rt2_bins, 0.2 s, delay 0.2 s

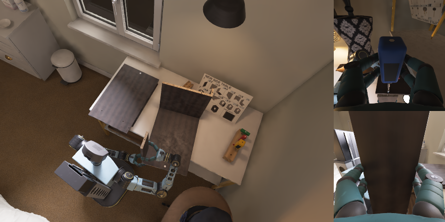R 296 -247 960, -30 95 0, 95 30 0, 103, tips 19 -58 131, 19 60 131, -19 61 132, -19 -59 132. L 290 -233 553, 32 -91 27, 94 33 -3, 34, tips 18 27 131, 19 -23 129, -19 -24 129, -19 27 132. Base. Camera 21 -468 2448, 37 17 -91, 57 -82 8

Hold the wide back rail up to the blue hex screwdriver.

0 128 128 128 128 128 128 54 128 128 128 128 128 128 128 128 128 128 128 128 128 128 132 128 128 128 211 128 128 128 128 128 128 128 128 128 128 128 128 128 128 128
